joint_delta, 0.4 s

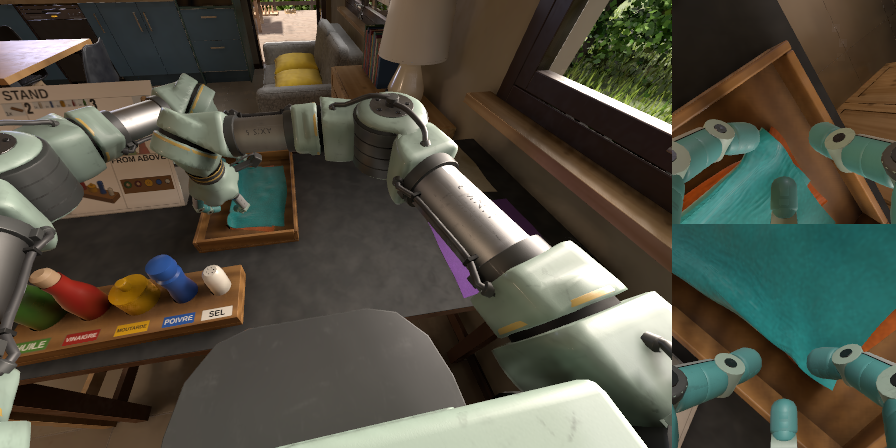R joints 96 -8 -93 77 -137 94 62, 559 165 77, 43 11 -89, -90 6 -43, 33, tips 0 -25 146, 22 12 146, -21 12 147. L joints 96 21 -100 59 -124 72 23, 764 180 74, 54 2 -84, 84 -3 54, 36, tips 0 26 147, 23 -13 147, -23 -13 147. Torso joints 237. Base. Head -10 48. Camera 105 -12 470, 65 -12 -75, -17 -98 0

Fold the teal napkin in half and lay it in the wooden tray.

R495494498493494494505501t500500500i500500500m500500500 L499500501496501499496501t500500500i500500500m500500500 B500500500 E500500
